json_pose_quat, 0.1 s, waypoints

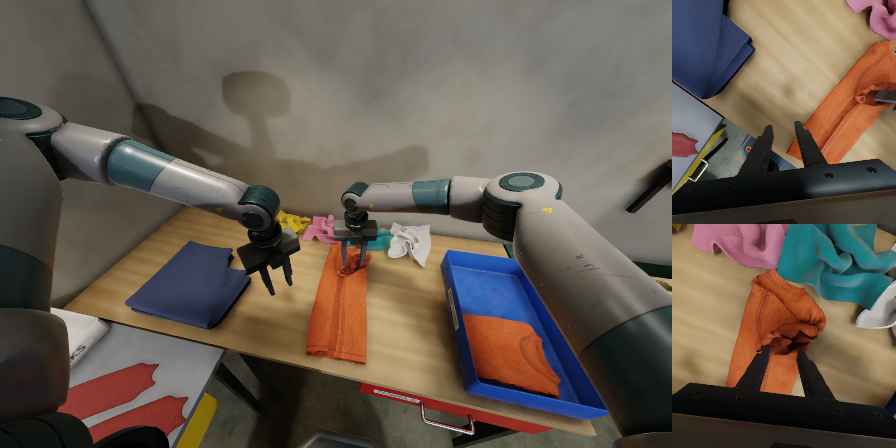R 646 40 75, 0 0 -100, 16 -99 0, 48. L 460 221 157, 1 0 -100, 70 -71 0, 40. Base. Camera 140 16 676, 75 12 -65, 16 -99 0
{"right": {"position": [0.646, 0.040, 0.075], "rotation": [0.001, 0.997, 0.082, -0.002], "gripper": 0.048}, "left": {"position": [0.460, 0.221, 0.157], "rotation": [0.001, -0.925, -0.381, -0.003], "gripper": 0.040}, "base": [0.000, 0.000, 0.000]}

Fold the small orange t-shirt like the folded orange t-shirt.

{"right": {"position": [0.650, 0.045, 0.044], "rotation": [0.001, 1.000, 0.015, 0.001], "gripper": 0.050}, "left": {"position": [0.460, 0.222, 0.158]}}
